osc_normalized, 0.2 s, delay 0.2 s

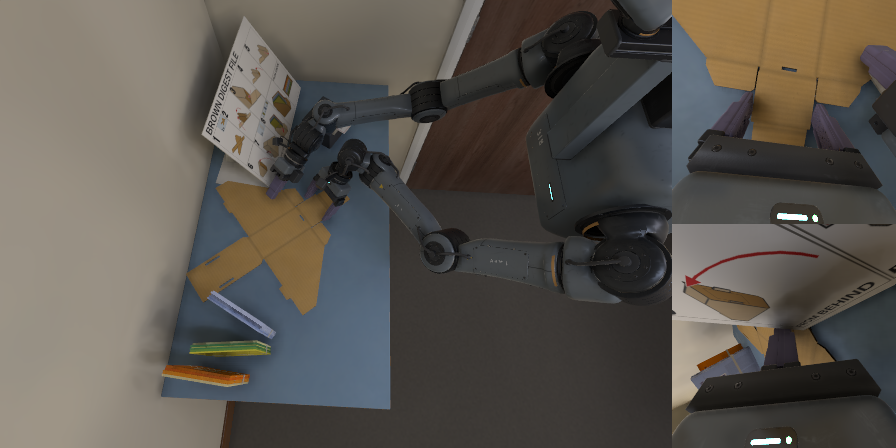R 727 -68 843, 52 56 -64, -41 -49 -77, 0. L 583 -40 838, 43 35 -83, 63 -78 0, 83. Base. Camera 529 421 1828, 0 -38 -93, -100 -5 2

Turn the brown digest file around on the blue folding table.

[0.001, 0.003, 0.003, -0.011, -0.002, 0.008, 1.00, -0.019, 0.031, -0.006, -0.011, 0.001, -0.019, -0.59, 0.000, 0.000, 0.000]
